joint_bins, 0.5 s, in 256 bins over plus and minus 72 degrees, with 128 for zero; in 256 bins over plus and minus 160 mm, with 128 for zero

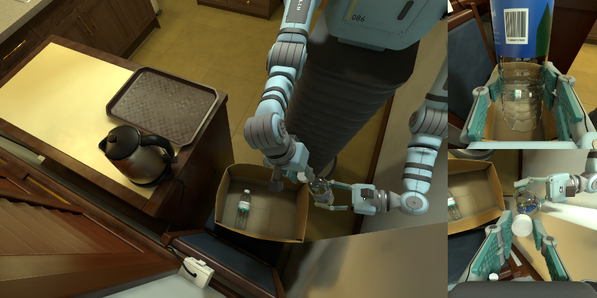R joints 73 -10 36 28 -110 -165, 527 -20 1160, -13 47 -87, -3 88 47, 29. L joints 32 8 46 76 -79 85, 492 74 975, 21 -90 -38, -97 -25 5, 54. Torso joints 502. Camera 755 -72 1720, -34 -27 -90, -45 89 -10

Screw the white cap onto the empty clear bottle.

136 121 119 119 128 125 40 128 128 127 128 128 128 108 128
